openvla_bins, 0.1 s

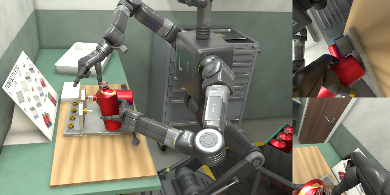R -238 -57 1196, -20 93 32, -73 8 -68, 72, tips 15 -12 123, 16 105 124, 6 44 74, -10 41 66, -22 39 59. L -160 68 1288, -86 1 52, -48 35 -80, 70, tips 16 0 125, 21 -84 126, 4 -84 126, -12 -85 122, -27 -87 109. Base. Camera 762, 5 -89 -46

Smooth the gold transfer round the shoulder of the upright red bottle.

130 128 126 128 128 128 193 127 128 128 128 128 128 128 128 128 128 128 128 128 128 128 128 128 128 128 128 128 145 128 128 128 128 128 128 128 128 128 128 128 128 128 128 128 128 128 128
